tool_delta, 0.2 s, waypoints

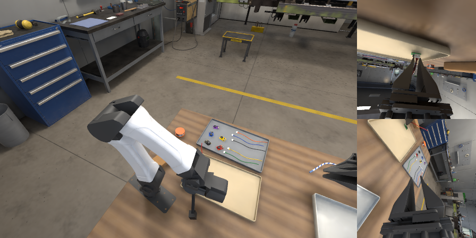R 459 479 250, -76 41 51, -19 -89 42, 19. L 66 621 313, 18 69 70, -97 0 26, 12. Camera 649, 0 70 72, 100 0 0

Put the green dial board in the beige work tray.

R500500500500500500500 L502501501500500499515
